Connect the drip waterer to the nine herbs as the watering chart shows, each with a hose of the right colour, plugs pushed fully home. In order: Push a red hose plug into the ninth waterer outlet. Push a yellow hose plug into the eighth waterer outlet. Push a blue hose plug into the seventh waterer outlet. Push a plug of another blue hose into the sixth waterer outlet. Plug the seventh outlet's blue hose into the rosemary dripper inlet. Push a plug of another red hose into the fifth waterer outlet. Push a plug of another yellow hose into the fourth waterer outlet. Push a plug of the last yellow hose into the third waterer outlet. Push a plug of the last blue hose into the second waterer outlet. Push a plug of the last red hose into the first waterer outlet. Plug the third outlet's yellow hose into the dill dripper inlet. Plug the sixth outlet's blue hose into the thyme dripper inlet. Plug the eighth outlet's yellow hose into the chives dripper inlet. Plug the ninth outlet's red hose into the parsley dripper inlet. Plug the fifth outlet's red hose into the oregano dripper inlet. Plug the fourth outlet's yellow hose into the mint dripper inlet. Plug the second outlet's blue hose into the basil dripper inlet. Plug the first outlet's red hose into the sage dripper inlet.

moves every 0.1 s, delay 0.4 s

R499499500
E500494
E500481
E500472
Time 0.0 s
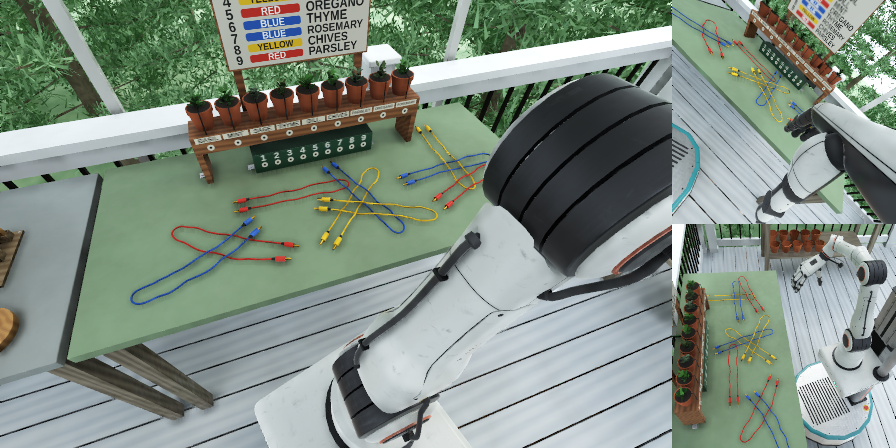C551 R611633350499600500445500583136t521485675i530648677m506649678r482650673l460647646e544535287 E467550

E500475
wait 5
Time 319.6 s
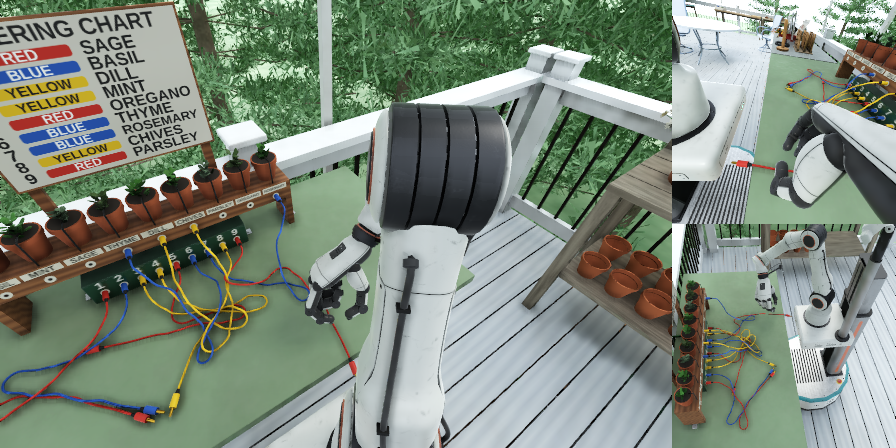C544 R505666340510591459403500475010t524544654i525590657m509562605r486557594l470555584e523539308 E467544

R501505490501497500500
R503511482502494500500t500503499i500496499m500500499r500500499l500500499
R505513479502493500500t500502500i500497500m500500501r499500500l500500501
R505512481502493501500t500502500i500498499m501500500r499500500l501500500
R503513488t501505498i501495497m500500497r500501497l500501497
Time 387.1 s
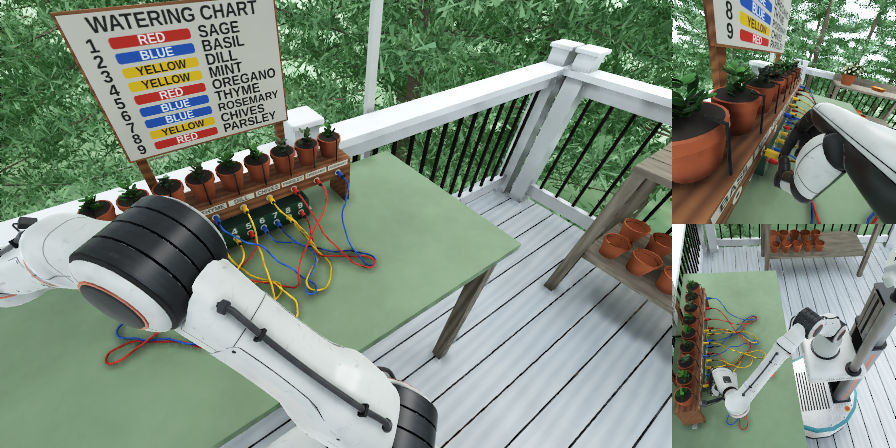C544 R393651378492588548581478554000t523555655i526576657m509562601r486557590l470556581e462558296 E467544

hold
Rt502509496i502489495m500501498r500501497l501500498
hold
Rt502511495i502488494m500500498r500501498l500501498
R495498509
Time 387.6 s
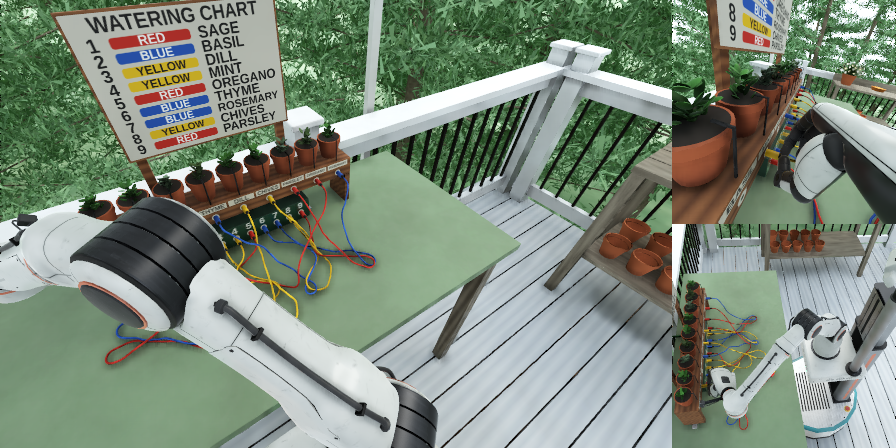C544 R392650379492587548582478554000t523555654i526576657m509563595r486559585l469558577e461559297 E467544

R496498508m500500498r499501498l500501499
R498498503t502506497i501493496m500500502r500500501l501499502
R501499499t502496499i500504498m500501505r500497505l501497504
R502499498t501490500i499512499m500499507r500498509l501497509
R502497499499498500500t500488500i498513500r500499505
R501489502497488501500t500493501m500500503r500500503l500500505
R501481504494478502500m500500503r500500503
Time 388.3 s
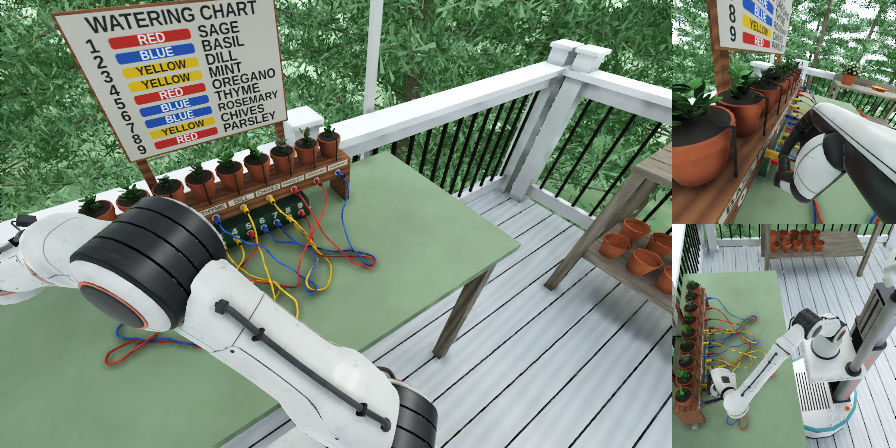C544 R392650379491587548581478554000t523555654i526576657m509563593r486559583l469558575e462559296 E467544

R505477498493474502500m500500503
R509478492493473501500m500500503r500500503
R511480488493472500500i500499500m500500503
R513483487493473499500
R514486486493473498500m499500502
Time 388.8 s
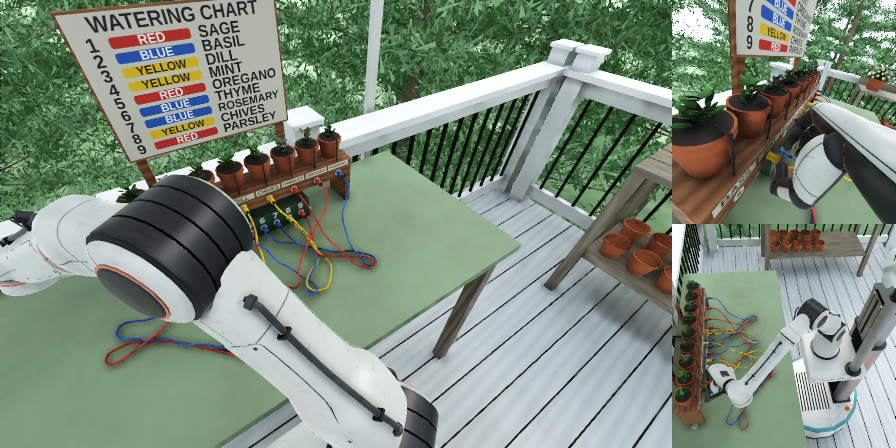C544 R392647379483589542571482568010t524544655i525590656m509563600r486557591l469555584e471551294 E467544

R516490486494472498500
R518495486494472498500m500500501
R518499487494474498500
R516500489496477498500
R513501491497480498500
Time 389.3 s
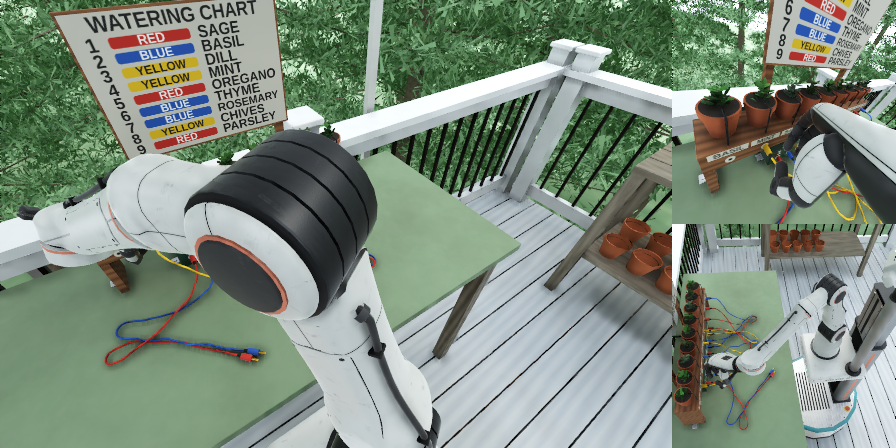C544 R396638372469594516527492596010t525544655i525589656m509562604r486557594l469555584e496538288 E467544

R512502492497482498500
R511501493498483499500
R511501493498484499500
R511501493498485498500
R510500493498485498500
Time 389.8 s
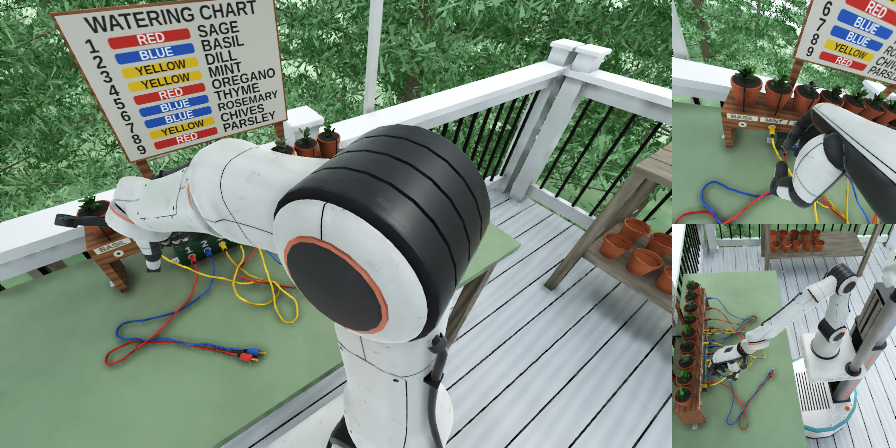C544 R404638364472596492478501597010t525544655i525589657m509562605r486557594l469555584e511534283 E467544

R511500493498484499500
R511501492499484499500
R511501492499484499500
R512500491498482499500
R513499490498480499500
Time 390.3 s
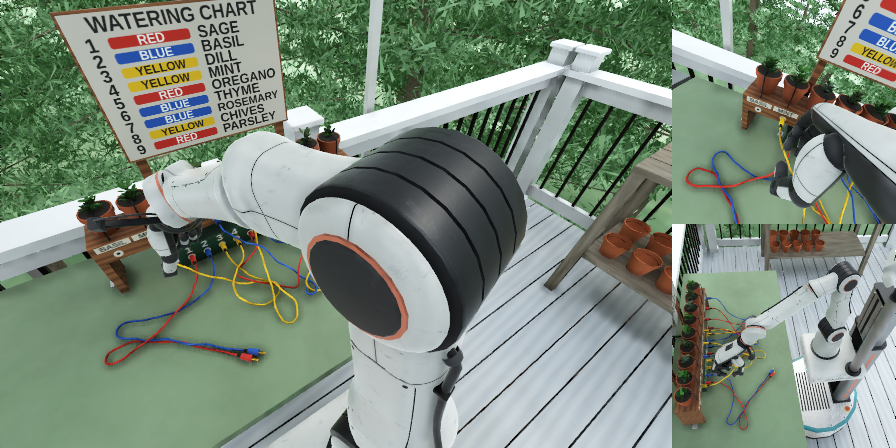C544 R410639359479596482450505586010t525544655i525589657m509562605r486557594l469555584e514534281 E467544

R514499488498477498500
R515500486498474498500
R516500486498473499500
R517500486498472500500
R517502486498472500500
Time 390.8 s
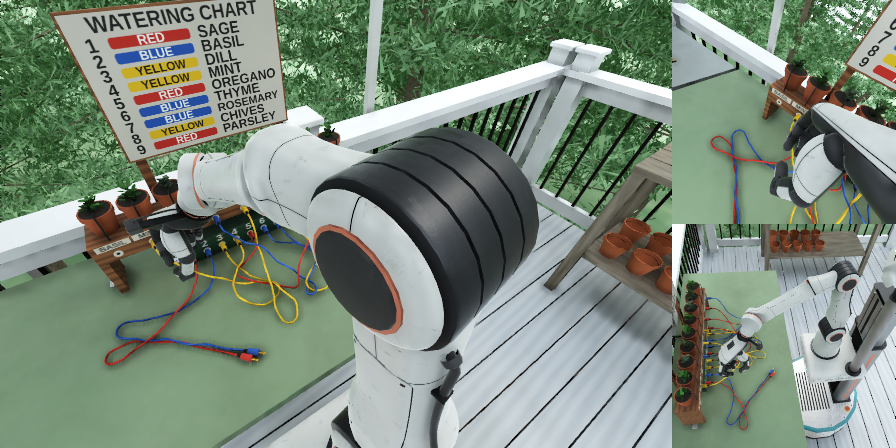C544 R417639354490596475423508563010t525544655i525589657m509562605r486557594l469555584e515534282 E467544

R517504486497472499500
R517507486496472499500
R516509487496472499500
R514512487496472499500
R512515488496472499500
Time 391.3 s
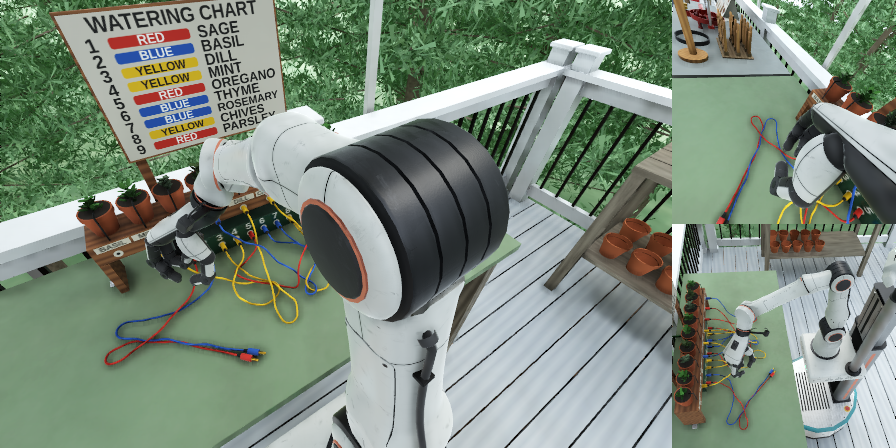C544 R426640346504596473402509516010t525544655i525589657m509562605r486557594l469555584e513534286 E467544

R511517489496473499500
R511518490495473499500
R510519491495473499500
R509520491495472498500
R509520491495472497500
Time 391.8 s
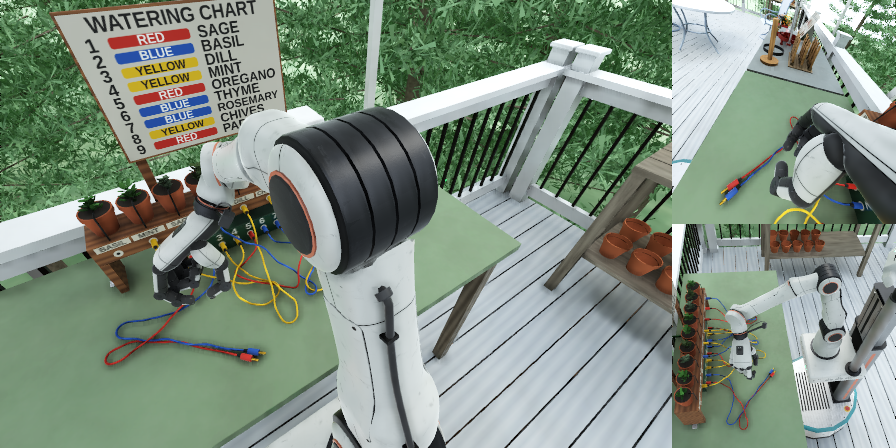C544 R434645340517595475406509468010t525544655i525589657m509562605r486557594l469555584e506537296 E467544

R509520492495473497500
R508520492495473497500
R508521492495472496500
R507524493496474495500
R505530495497479496500
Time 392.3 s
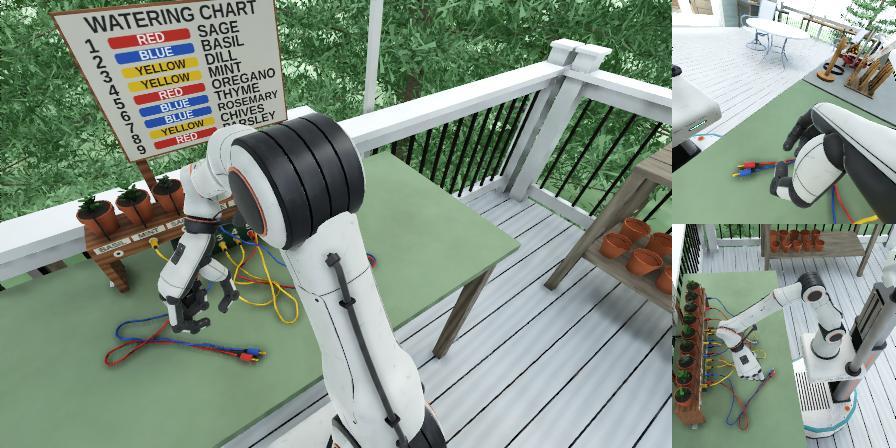C544 R440657335531593481439505421010t525544655i525589657m509562605r486557594l469555584e495543307 E467544

R503527497498486497500
R502513498499494498500
R502502499
hold
hold
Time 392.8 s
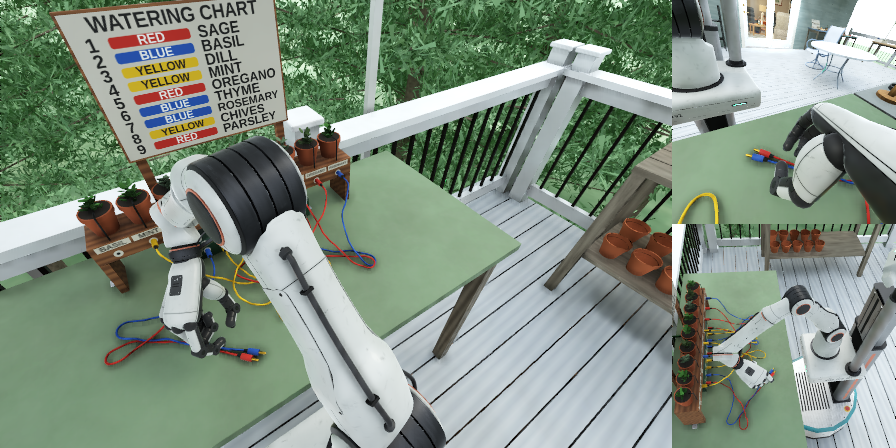C544 R444670332543590491480500402010t525544655i525589657m509562605r486557594l469555584e481553314 E467544

R512503498500499500500
R523506495
R528506494500499501500
R528506495500498501500
R527507495
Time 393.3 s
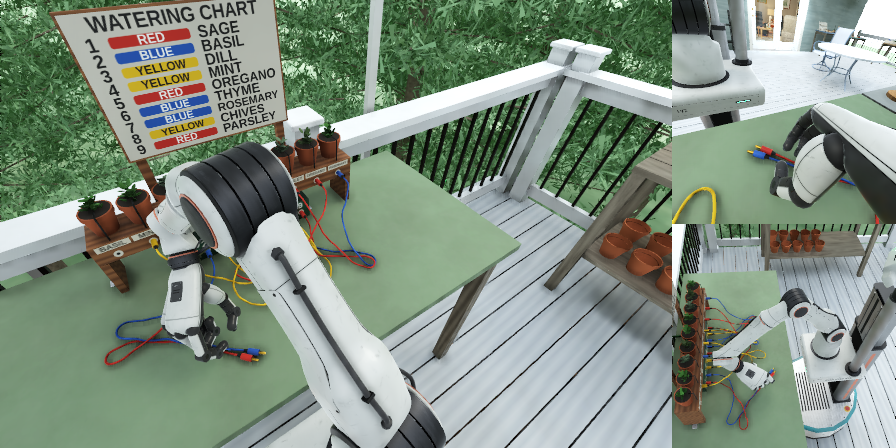C544 R444672332544590492483500401010t525544655i525589657m509562605r486557594l469555584e478555315 E467544

R527507495500499499500
R526506495500498499500
R524507495500498500500
R516508497
R506508499
